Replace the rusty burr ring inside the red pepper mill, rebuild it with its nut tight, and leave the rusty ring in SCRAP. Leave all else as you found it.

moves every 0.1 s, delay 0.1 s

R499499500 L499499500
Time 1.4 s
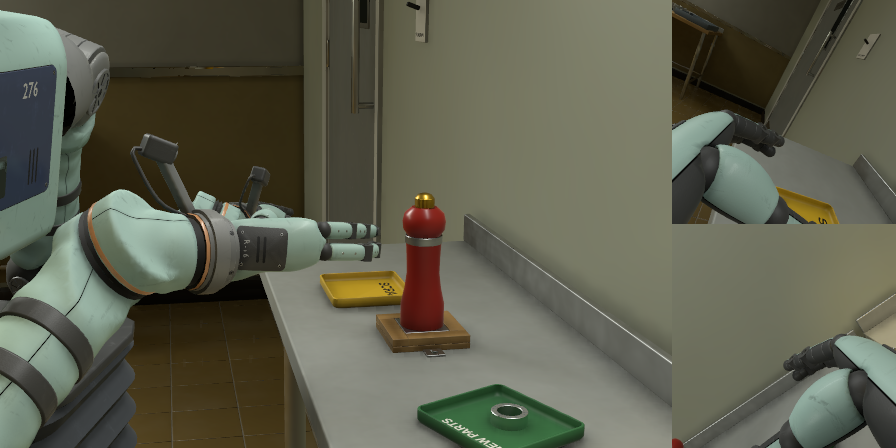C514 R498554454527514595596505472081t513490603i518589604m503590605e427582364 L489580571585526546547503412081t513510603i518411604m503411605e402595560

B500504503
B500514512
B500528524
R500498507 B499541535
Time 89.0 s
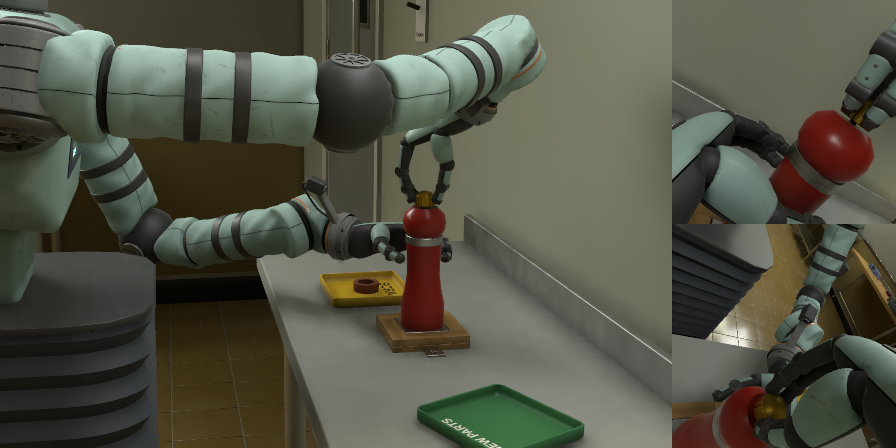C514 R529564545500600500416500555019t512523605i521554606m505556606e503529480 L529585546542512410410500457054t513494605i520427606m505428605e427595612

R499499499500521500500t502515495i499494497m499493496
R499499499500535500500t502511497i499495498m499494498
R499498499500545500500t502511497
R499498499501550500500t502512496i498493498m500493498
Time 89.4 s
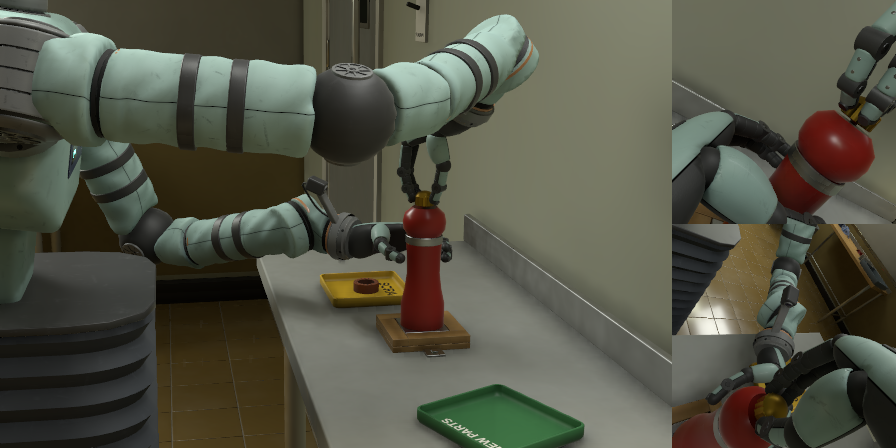C514 R529565545500600499438500578017t512525604i521553605m505555605e503531471 L529585546542512410410500457054t513494605i520427606m505428605e427595612

R499499499501551499500t502514496m500492497
R499499499500551500500i498492498
R499498500501551500500e496486481
R499499500501552500500
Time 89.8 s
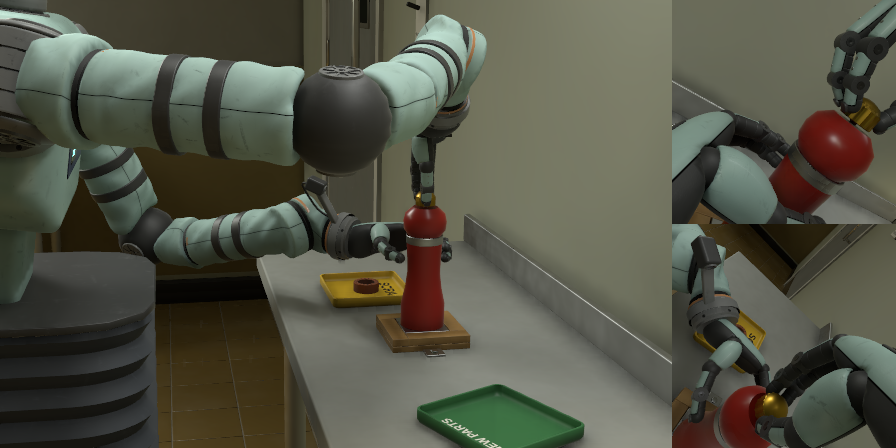C514 R529565544500600499510501600017t512525604i520553605m505555605e501529455 L529584546542512410410500457054t513494605i520427606m505428605e427595612

R498499500500552500500
R499499500500552500500
R499499500500551500500
R499498500500551500500
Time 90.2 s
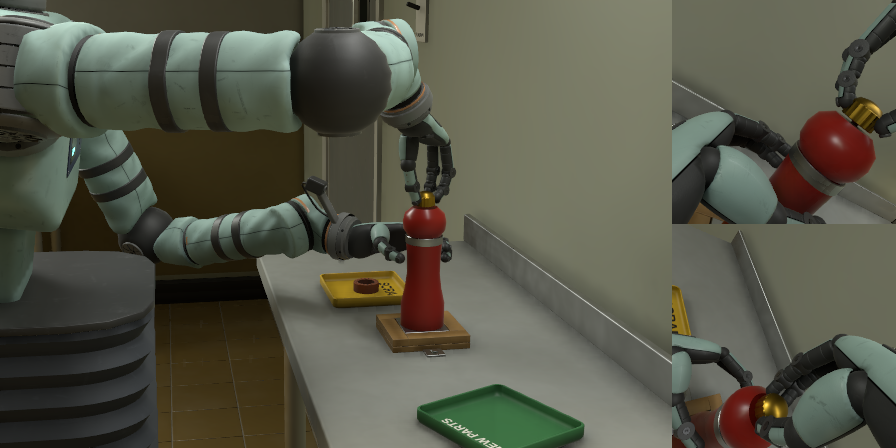C514 R529565544500600500578500563017t512525604i520553606m505555605e502521456 L529585546542512410410500457054t513494605i520427606m505428605e427595612

R499499500500552500500
R498499500500552500500
R498499500499552500500e494467553
R499499500499552500500
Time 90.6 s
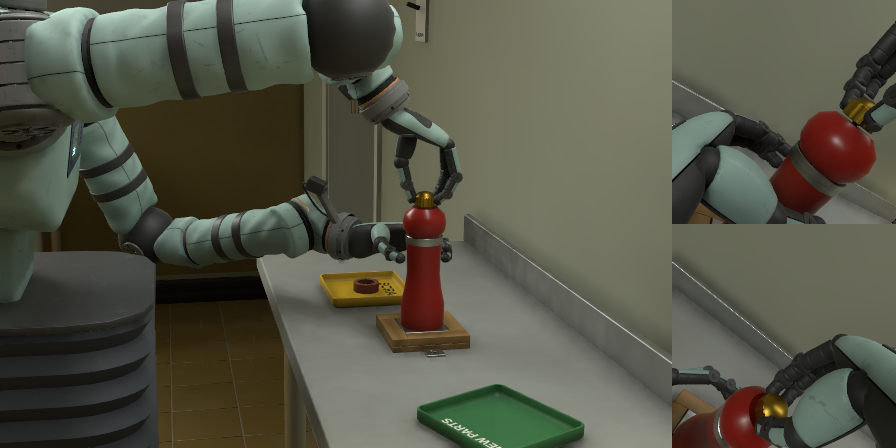C514 R529565545500600501599500490017t512525604i520553606m505555605e503509472 L529585546542512410410500457054t513494605i520427606m505428605e427595612

R498499500499550500500t501515495e484470553
R497500499499547501500e471460560
R499498499500531500500e474469545
R500497499501512499500
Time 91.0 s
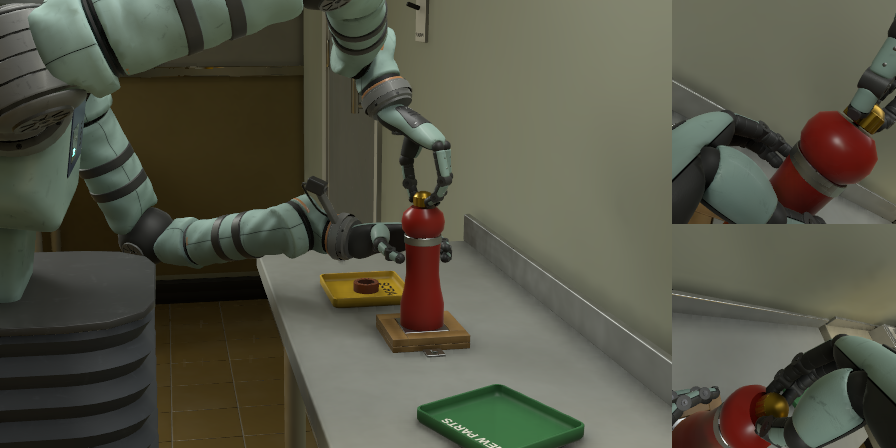C514 R529565545499600500565500424017t513525604i520553606m505555605e494493496 L529585546542512410410500457054t513494605i520427606m505428605e427595612

hold
R499498498500500500500
hold
Rt501512497i499494498m500494498
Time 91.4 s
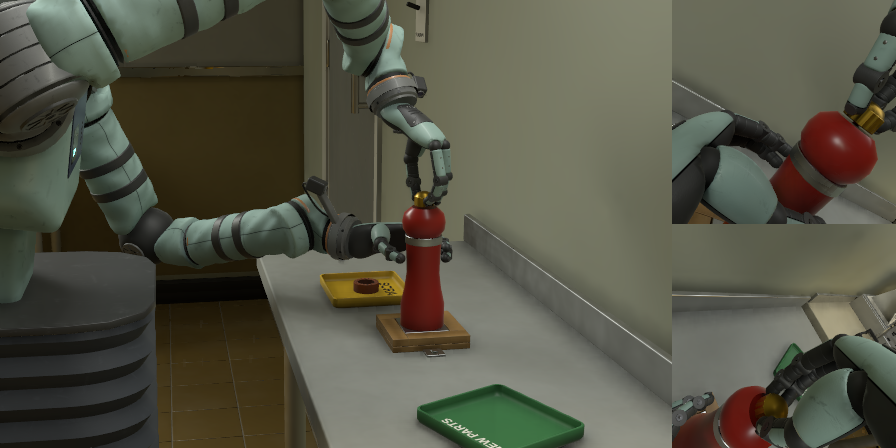C514 R529565545500600500557500418017t512525604i520553606m505555605e491490500 L529585546542512410410500457054t513494605i520427606m505428605e427595612

R499498499500498500500t500505499i500497499m500497499
R499498499500495500500t500499500i500501500m500501500
R499498498500485500500
R499498498500472500500t500499500i500502500m500502500
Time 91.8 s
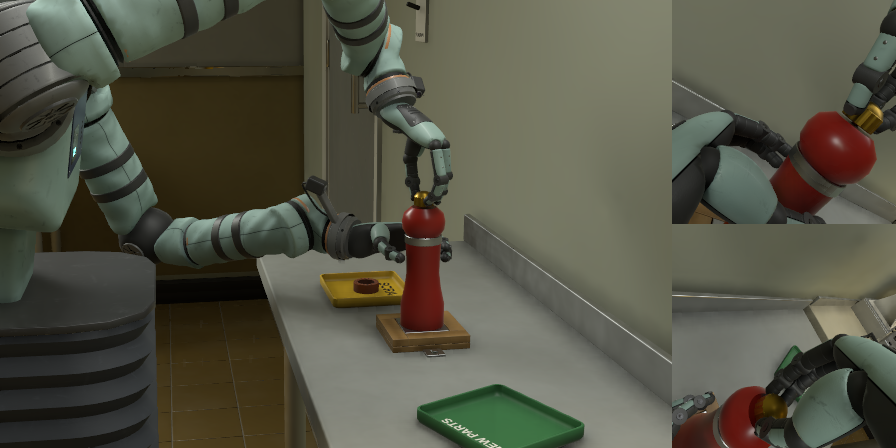C514 R529565545500600500560500420019t512523604i520554606m505555605e492490500 L529585547542512410410500457054t513494605i520427606m505428605e427595612

R499499498500460500500t500498500i500502500m500502500
R499499498501451500500t499497500i500503500m500504500
R499499499501448500500m500502500
R499499499501448500500i500503500
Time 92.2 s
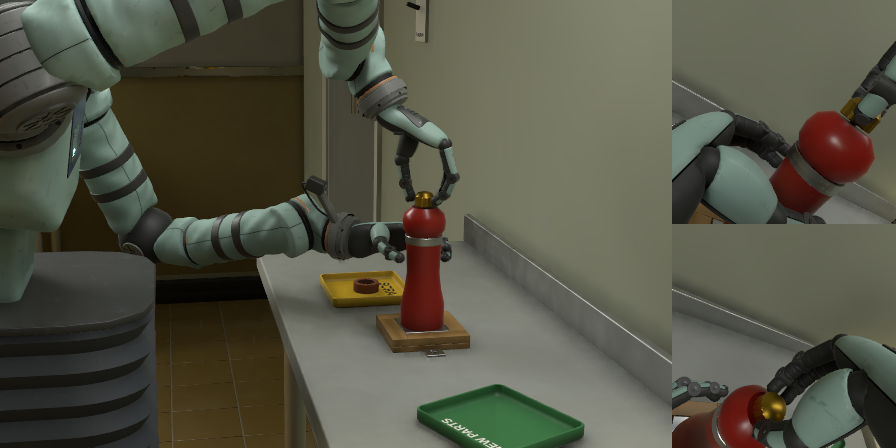C514 R529565545500600500594500465024t512521604i520557606m505558605e496491484 L529584547542512410410500457054t513494605i520427606m505428605e427595612

R499499499500447500500
R499498499500447500500t501500500e503524451
R499498499501447500500
R499499499501447500500
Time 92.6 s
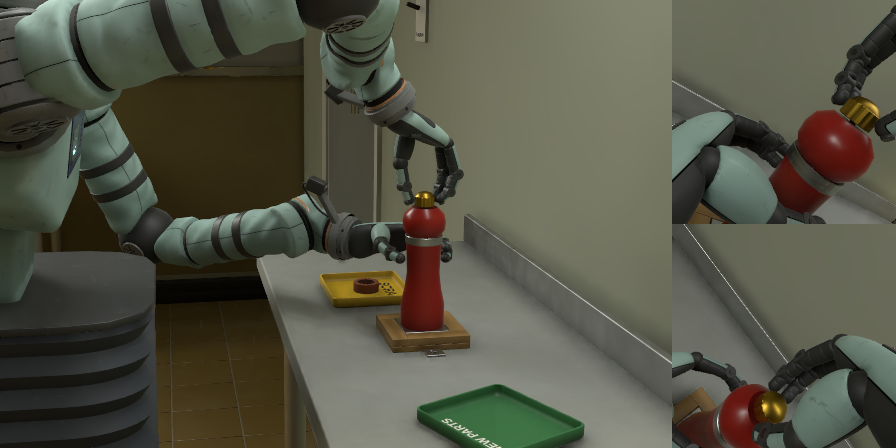C514 R529565545500600499590501543027t512520604i520559606m505559605e500501463 L529585546542512410410500457054t513494605i520427606m505428605e427595612

R500499499501447500500t500499500
R501499500501448501500
R501499501501448501500
R499499501501447500500
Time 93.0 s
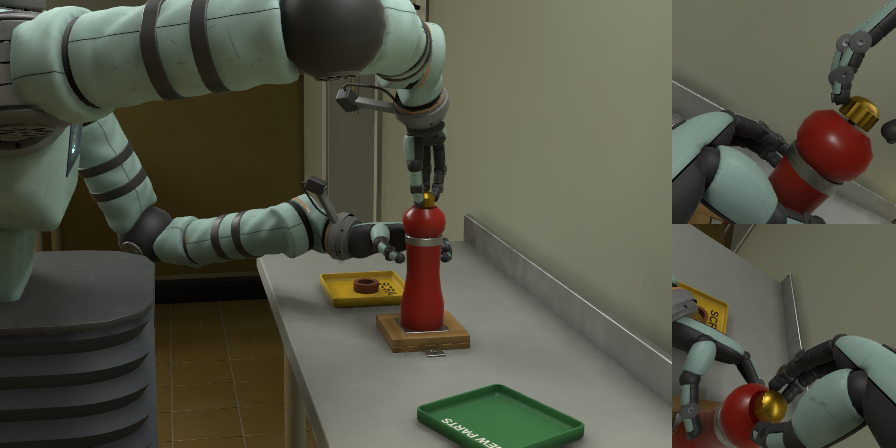C514 R529565544500600499531501595028t513519604i520559606m505559605e500511453 L529585546542512410410500457054t513494605i520427606m505428605e427595612

R499498500501447500500
R498498500500447500500
R498498501500447500500e505515551
R498498501500448500500e501516558
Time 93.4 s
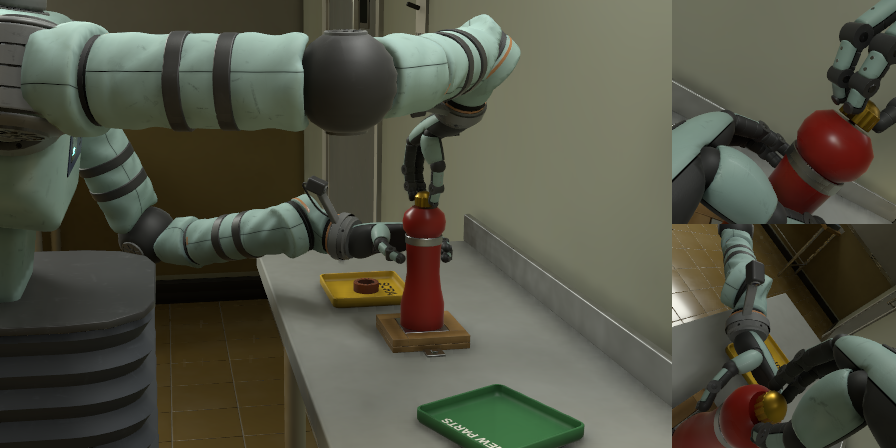C514 R529564544500600500453500588028t513519604i520559606m505559605e503523464 L529585546542512410410500457054t513494605i520427606m505428605e427595612

R498499501500465499500
R499500500499487499500
hold
hold
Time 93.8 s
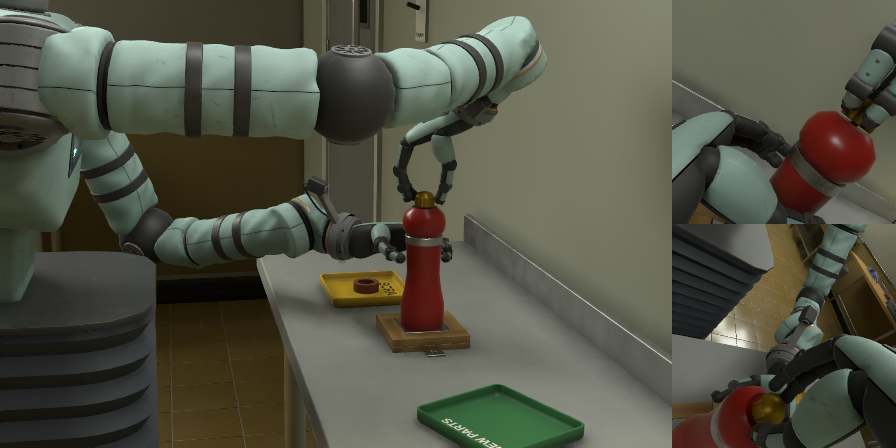C514 R529565545499600501415499553028t513519604i520559606m505559605e503527480 L529585547542512410410500457054t513494605i520427606m505428605e427595612

hold
hold
Rt500504500i500494500m500495500e499505503
R498499500500501500500t500505500
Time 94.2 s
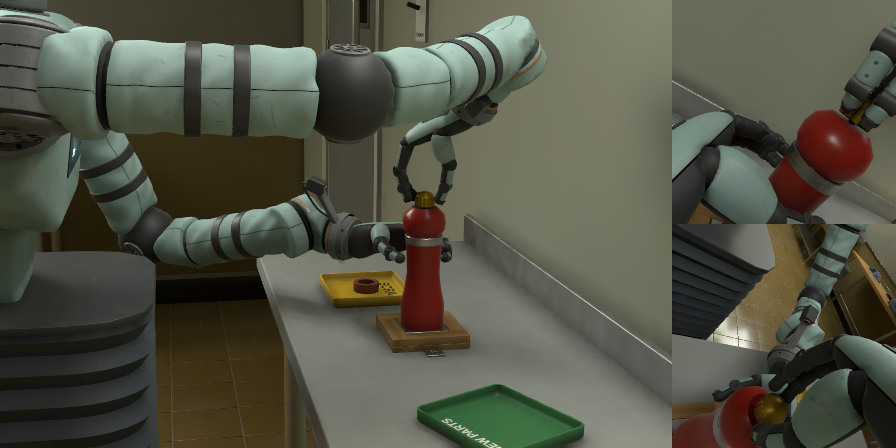C514 R529564545500600500415500553028t513519604i520559606m505559605e503527480 L529585546542512410410500457054t513494605i520427606m505428605e427595612

Rt500505500i500493500m500495500e499506502
R499498499500502500500t500499500i500493500m500495500
R499498499500504500500t500501500i500498500m500499500
R499499499500508499500t501508498i499496498m500497498
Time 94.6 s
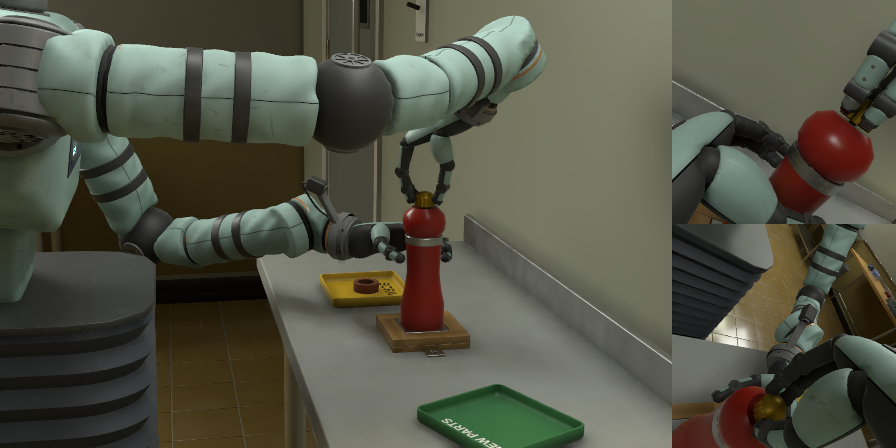C514 R529564545500600500416499555020t512521605i520553606m505554606e503529480 L529585546542512410410500457054t513494605i520427606m505428605e427595612

R499499499500521499500t502515496i499494497m500495497
R499499499500535500500t502518495i498492497m500493497
R499499498500544500500t502515496
R499498498500550500500t502515495m500493497
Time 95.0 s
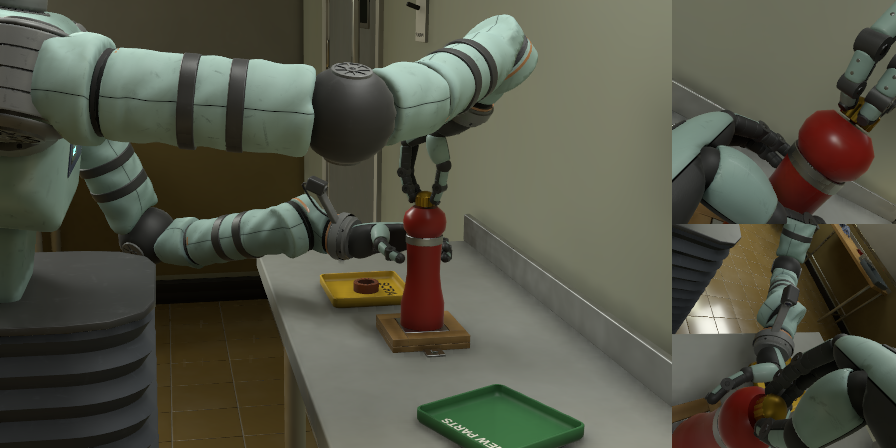C514 R529565545500600500438501578017t512523604i520552605m505554605e503531471 L529585546542512410410500457054t513494605i520427606m505428605e427595612

R499498499501552500500e495500465
R499499500501552500500
R499499500501551500500
R498499500501551500500
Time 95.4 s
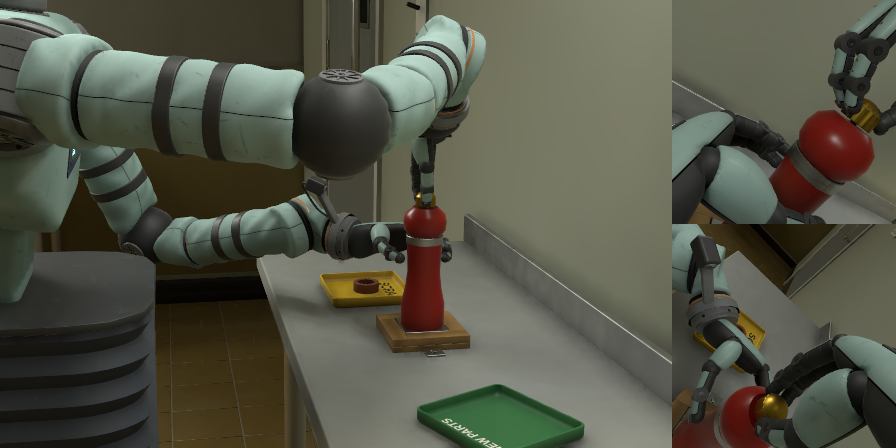C514 R529565544500600499510501599017t512524604i520552605m506554605e501530455 L529585546542512410410500457054t513494605i520427606m505428605e427595612

R498499500500551500500
R499498500500552500500
R499498500500552500500
R499499500500552500500
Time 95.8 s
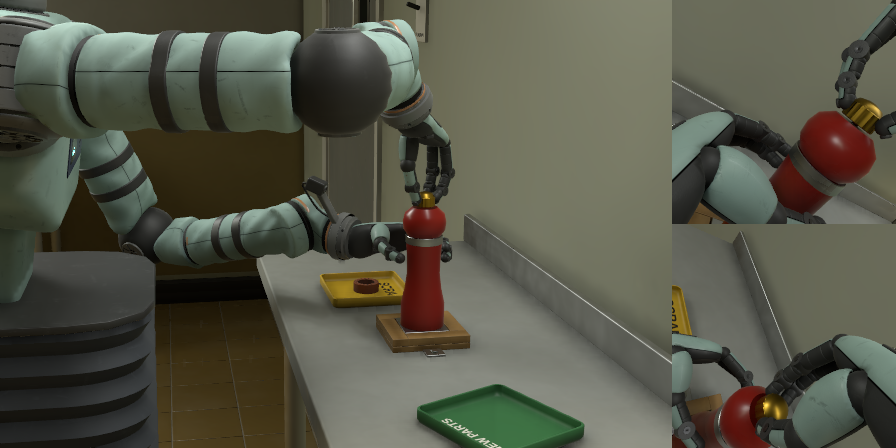C514 R529565544500600500577501563017t512524604i520552605m506554605e502521456 L529585546542512410410500457054t513494605i520427606m505428605e427595612

R499499500500552500500
R498498500499552500500
R498498500499552500500e494467552
R499499499499551500500
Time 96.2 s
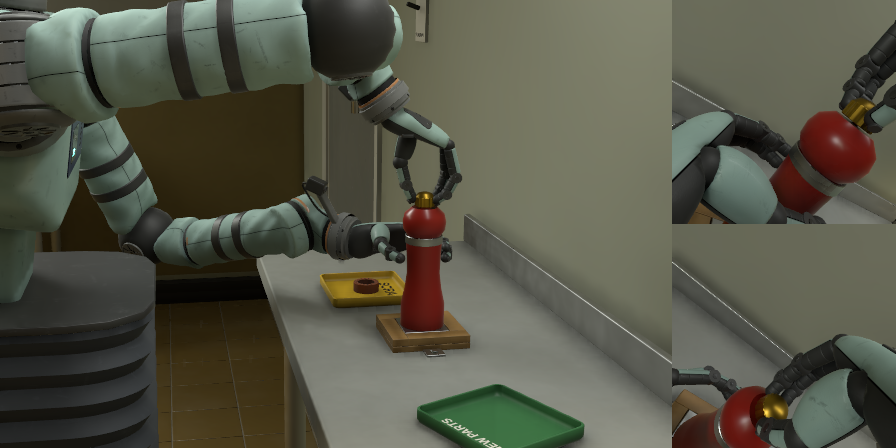C514 R529565545499600501599501489017t512524604i520552605m506554605e503509472 L529585546542512410410500457054t513494605i520427606m505428605e427595612

R498499499498550500500t503515496m499492497e484470553
R497500499498547501500e471460560
R499498499500531500500e472466546
R500497500501512499500
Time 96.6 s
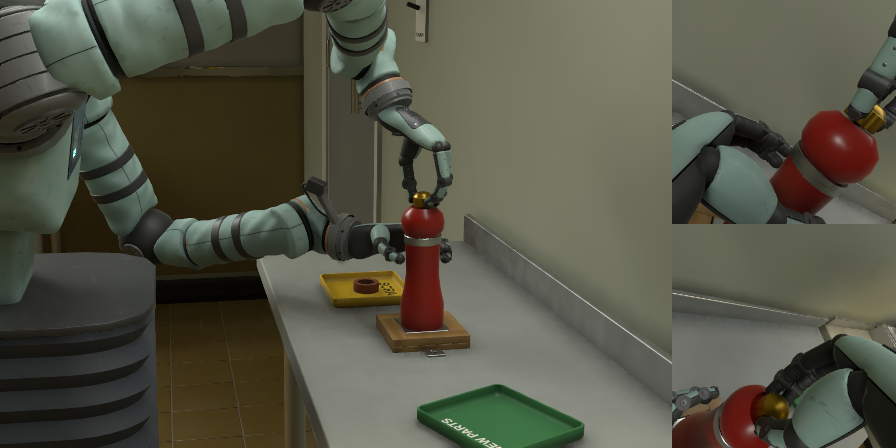C514 R529565544499600499565500424017t513524604i520552605m505553604e494493496 L529585546542512410410500457054t513494605i520427606m505428605e427595612

Rt502513497i499493498m500494498
Rt502510497i499494498m500495498
hold
hold
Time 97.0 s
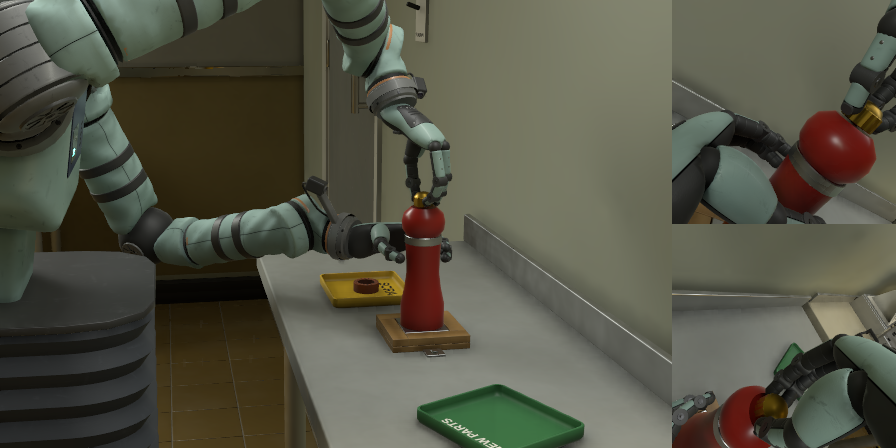C514 R529565545500600500557501418017t513523604i520552605m505554605e491490501 L529585546542512410410500457054t513494605i520427606m505428605e427595612

R498498499500498499500t501506499i500497499m500497499
R498497499500494499500t500501500i500499500m500499500
R499498498500482500500t500499500i500501500m500501500
R499498498500469500500t500499500i500501500m500502500
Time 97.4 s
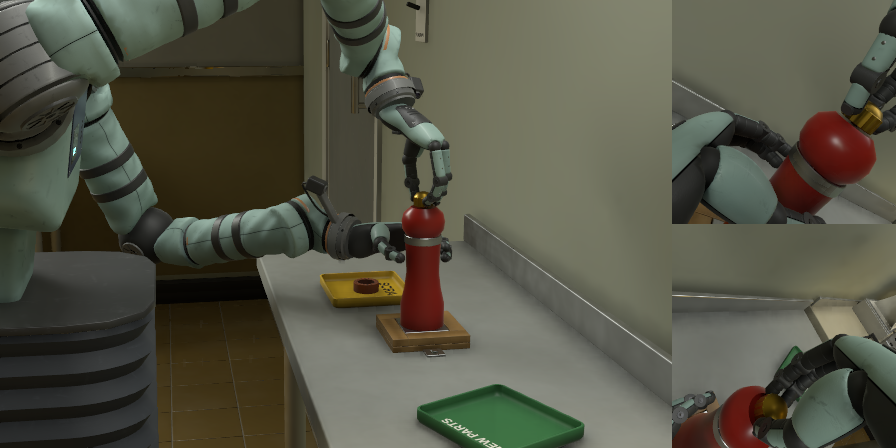C514 R529565545501600500560500420019t513522604i520553606m505554605e491489500 L529585547542512410410500457054t513494605i520427606m505428605e427595612

R499498498500458500500t499499500i500502500m500503500
R499499499500451500500t499498500i500502500m500503500
R499499499500448500500t500497500i499503500m500503500
R499499499501448501500t500499500
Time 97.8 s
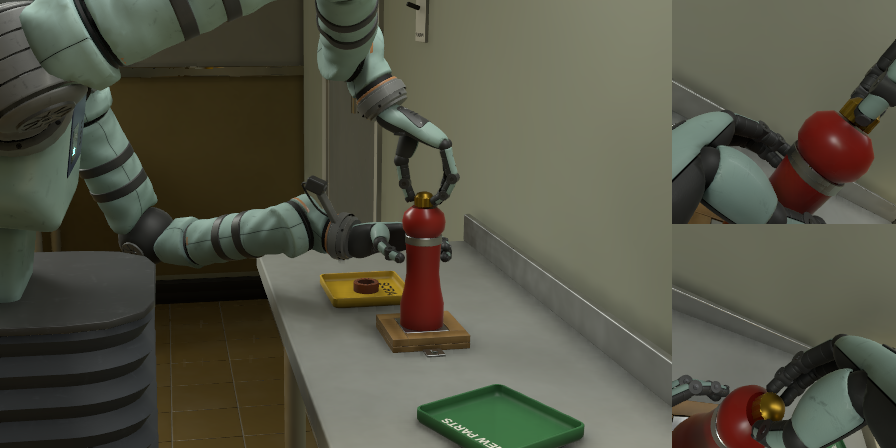C514 R529565545500600500595500469023t513521604i520556606m505557605e496490484 L529584546542512410410500457054t513494605i520427606m505428605e427595612

R499499499501448501500i500503500
R499499499501447500500m500501500
R499499499500447500500
R500499499500448500500m500501500
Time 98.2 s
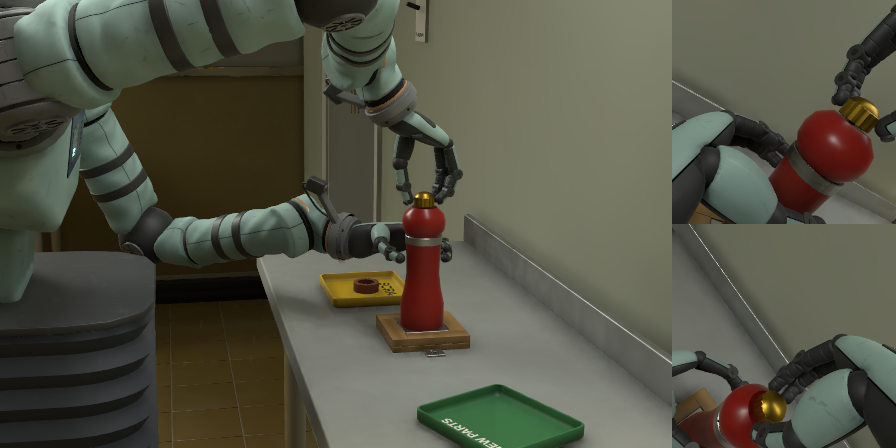C514 R529565545500600500588500547027t513519604i520559606m505559605e500501462 L529585546542512410410500457054t513494605i520427606m505428605e427595612

R500499500501448501500
R500498500501448501500
R500498500501448501500
R500499501501447501500
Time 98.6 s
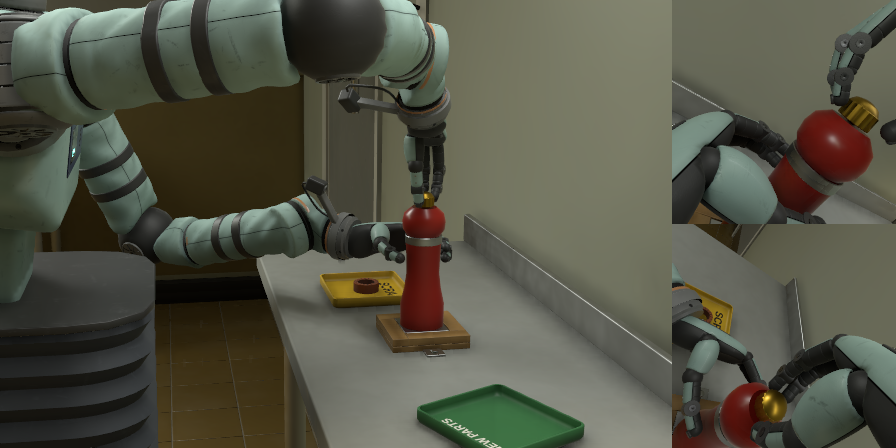C514 R529565544501600499527501596028t513519604i520560606m505559605e500512453 L529585546542512410410500457054t513494605i520427606m505428605e427595612

R499499501501446500500
R498499501501447500500
R498498501500448500500e504515552
R498498501500451499500e501515556
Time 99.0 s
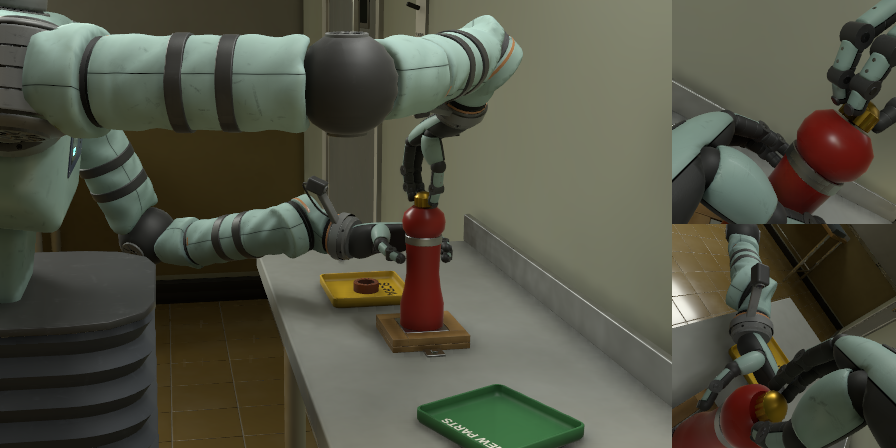C514 R529565544500600500449500586028t513519604i520560606m505560605e503523465 L529585546542512410410500457054t513494605i520427606m505428605e427595612

R498500500499469499500
hold
hold
R499498499500500500500
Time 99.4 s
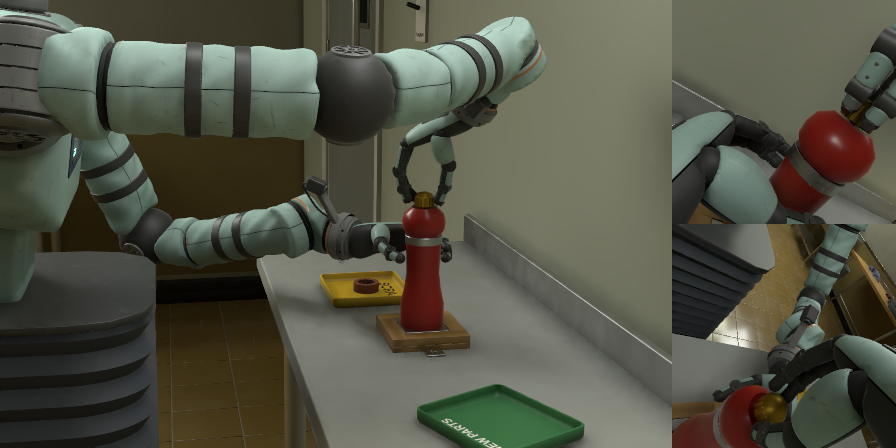C514 R529565545500600501416500554028t513519604i520560606m505560605e503527480 L529585547542512410410500457054t513494605i520427606m505428605e427595612

hold
hold
Rt499503500i500495499m500498500e499505503
R498499499499501499500t499505500i500493499m500495500
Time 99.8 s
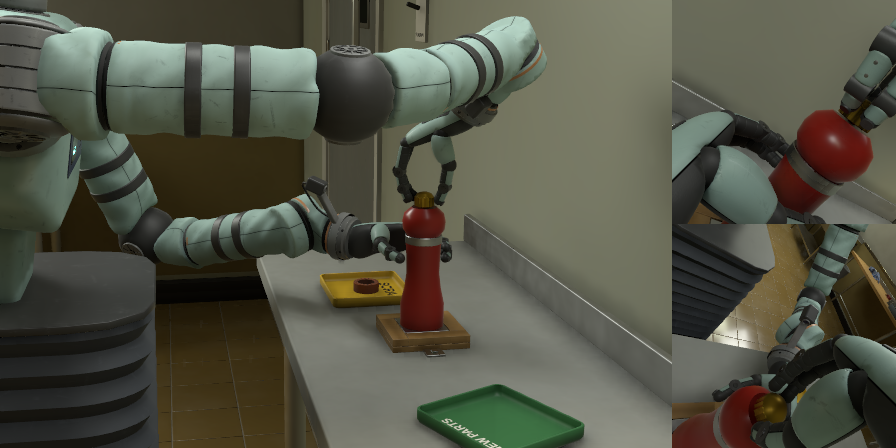C514 R529565545500600501415499553028t513519604i520560606m505560605e503527480 L529585546542512410410500457054t513494605i520427606m505428605e427595612

Ri500494500
R499498499500502500500t500504500i500500501m500495500e499506502
R499498499500504500500t501502500i499499500m500499500
R499499499500508500500t501508498i499495498m500497498
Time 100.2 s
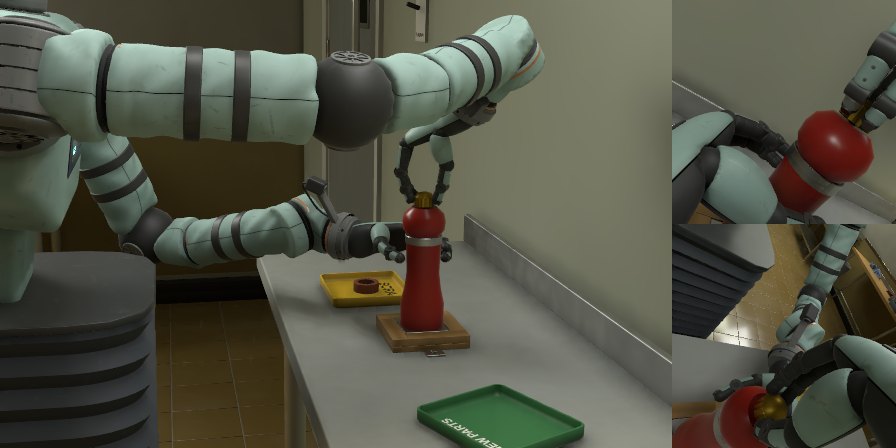C514 R529565545500600500416500555020t512523605i520555606m505556606e503529480 L529584546542512410410500457054t513494605i520427606m505428605e427595612

R499499499500521500500t501511497i499493498m500495498
R499499499500535500500i499494498
R499499499501544500500t502512496i499494498m500495498
R499499499501549500500t502513496i499493498
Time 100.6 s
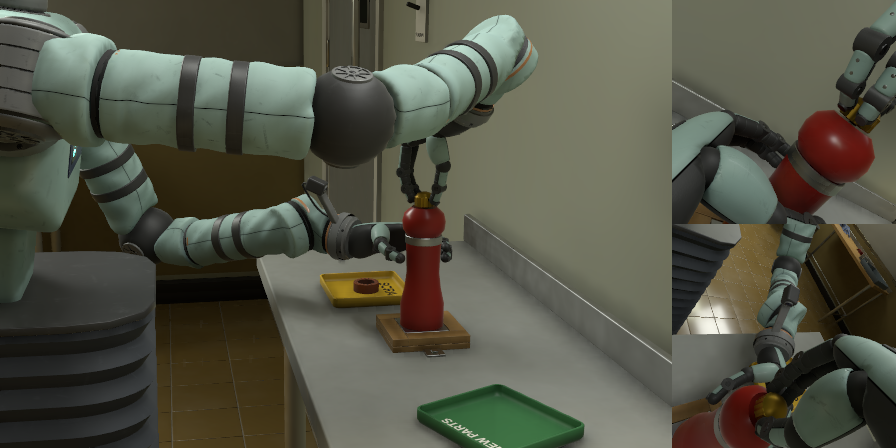C514 R529565545500600499438501578018t512524604i520554605m505555605e503532471 L529585546542512410410500457054t513494605i520427606m505428605e427595612

R499498499501552500500t503514495i499492497m500494497
R499498499500552500500
R499499500500551500500
R498498500501551500500
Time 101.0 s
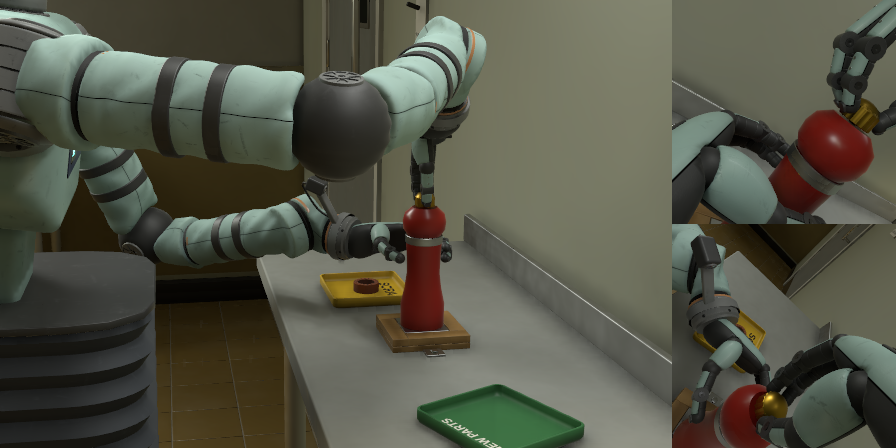C514 R529565544500600499510501599017t512525604i520554605m505555604e501530455 L529585546542512410410500457054t513494605i520427606m505428605e427595612

R498498500501552500500
R499498501500552500500
R499498500500552500500
R499498500500552499500
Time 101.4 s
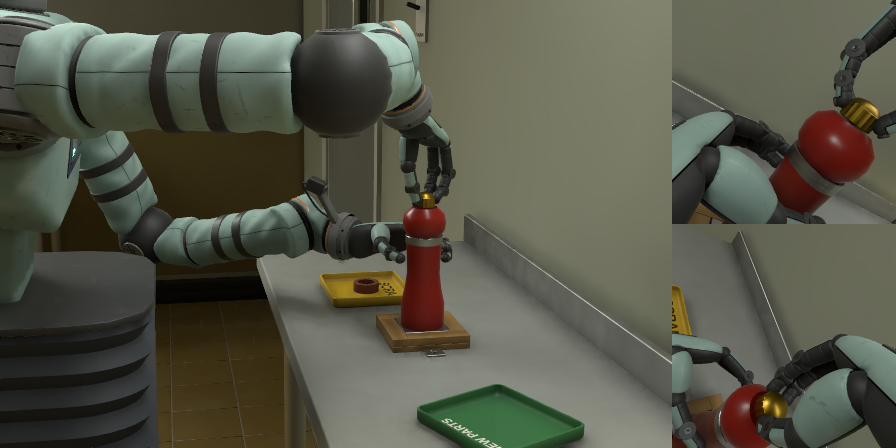C514 R529565544499600500578501563017t512525604i520555605m506555604e502521456 L529585546542512410410500457054t513494605i520427606m505428605e427595612

R499498500500552499500
R499498500499552500500e499469548
R499498500499552500500
R499498500499552500500
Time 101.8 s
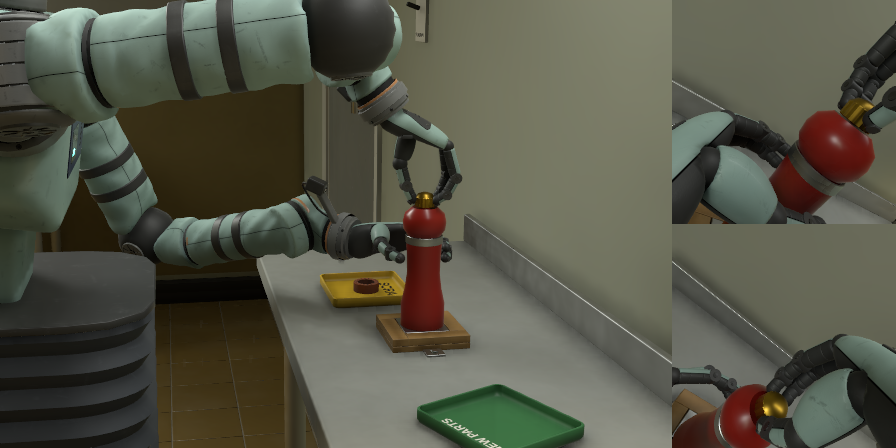C514 R529565545500600501599500490017t512525604i520554605m506555604e503509472 L529585546542512410410500457054t513494605i520427606m505428605e427595612

R498499500499550501500e484470553
R498499499499546501500e470457561
R499497499499531499500e473468546
R500496499500512498500
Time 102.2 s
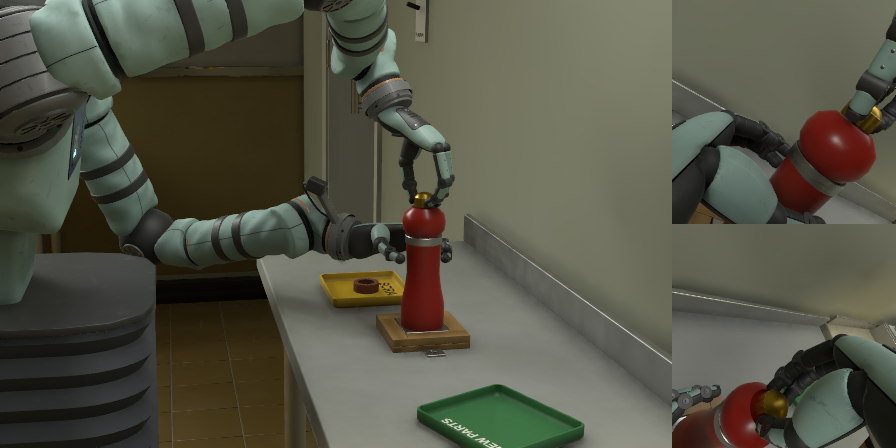C514 R529565545499600500565501424017t513525604i521555605m505554604e494493496 L529585546542512410410500457054t513494605i520427606m505428605e427595612

Rt503512497i498492498m499495499
Rt502508498i498494498m500497499
hold
R498498500500500500500t502509498i499494499m500497499
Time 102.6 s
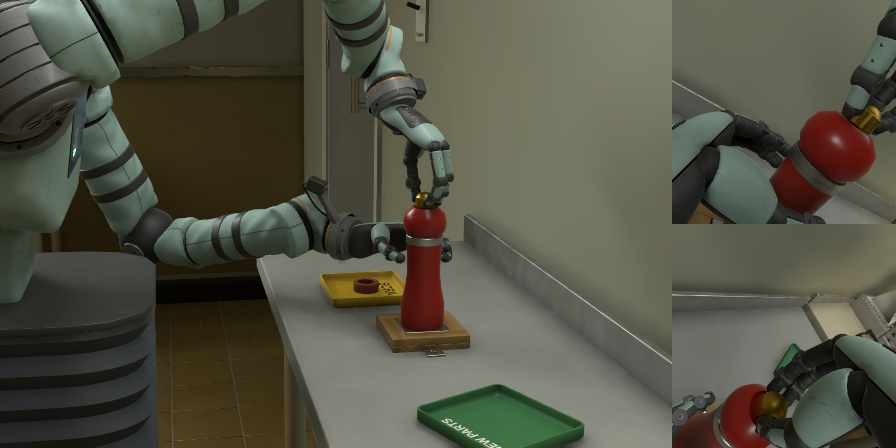C514 R529565545500600500557500418017t512525604i520555605m505554605e491490500 L529585546542512410410500457054t513494605i520427606m505428605e427595612

R498498500500499500500t501506499i500496500m500498500
R499497499500498500500t500501500i500499500m500499500
R499498498500491500500t500499500i500501500m500501500
R499498498500478500500t500499499i500502499m500502499
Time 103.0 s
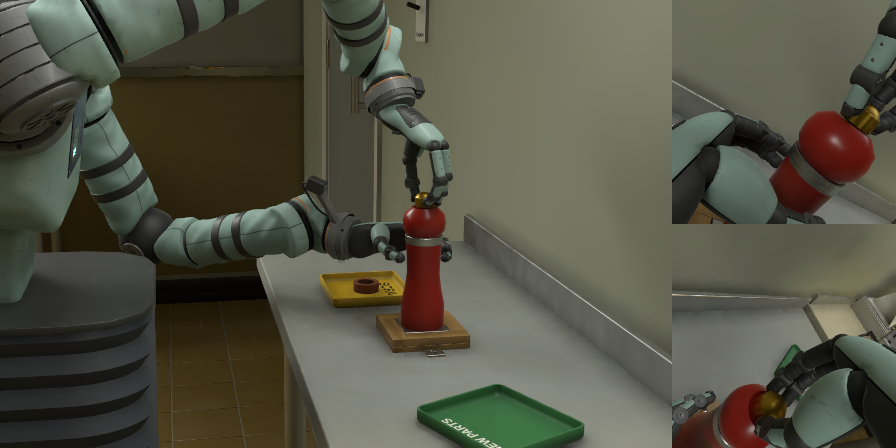C514 R529565545500600500558500419019t513524604i520555606m505555605e491490500 L529585547542512410410500457054t513494605i520427606m505428605e427595612

R499498498500465500500t500498500m500503500
R499499499500455500500t500498500i500502500
R499499499500450500500
R499499499501448500500m500501500
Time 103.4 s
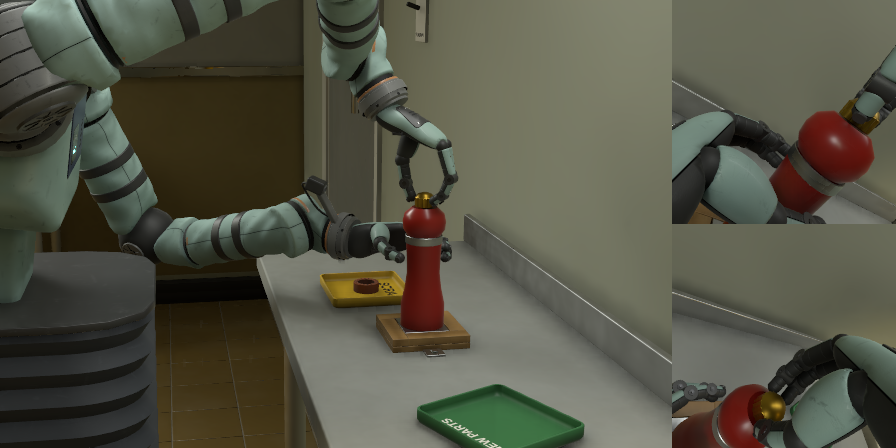C514 R529565545500600500590500456023t513522604i520557605m505557605e496491488 L529585547542512410410500457054t513494605i520427606m505428605e427595612

R499499499501447501500t500499500i500501500m500501500
R499499499500447500500t500498500m500502500e505524449
R499499499500448500500
R499499499501448500500
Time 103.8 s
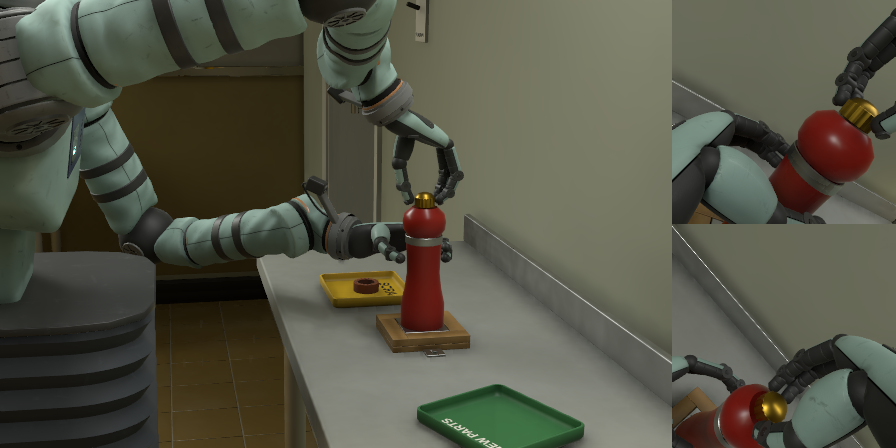C514 R529565545500600499594500534026t512520604i520559605m505559605e500500465 L529585546542512410410500457054t513494605i520427606m505428605e427595612

R500499499501447501500
R500499500501447501500i500501500
R500499500501448501500
R500499500501448501500
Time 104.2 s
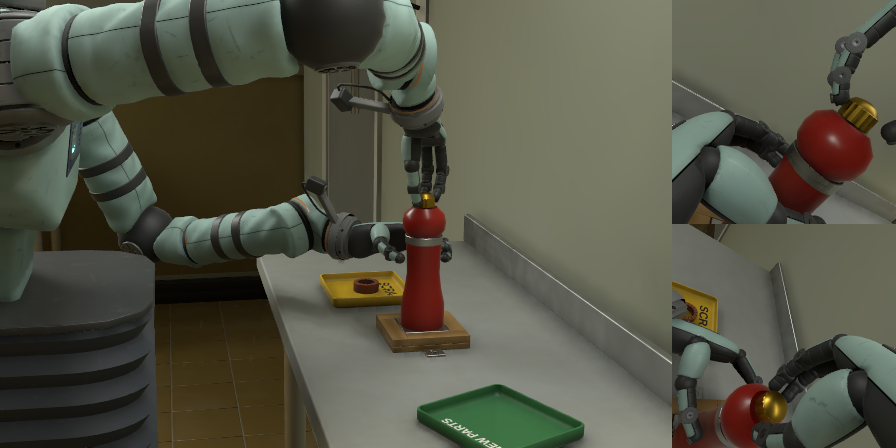C514 R529565544500600499540501592028t512519604i520559605m505560605e500510453 L529585546542512410410500457054t513494605i520427606m505428605e427595612

R499499501501447500500
R499499501501447500500
R499498501500447500500
R498498501500447500500e503515555
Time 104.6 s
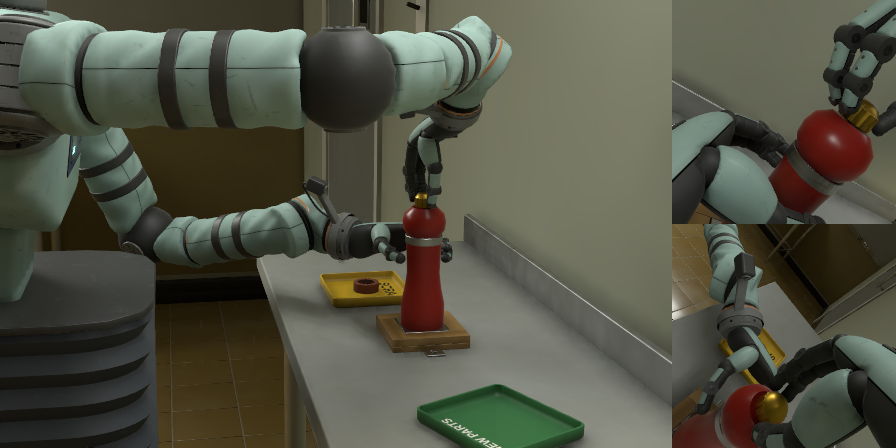C514 R529565544500600500462500593028t512519604i520560605m505560605e503522462 L529585546542512410410500457054t513494605i520427606m505428605e427595612

R498498501500455499500e500515552
R498500500499476499500
hold
hold
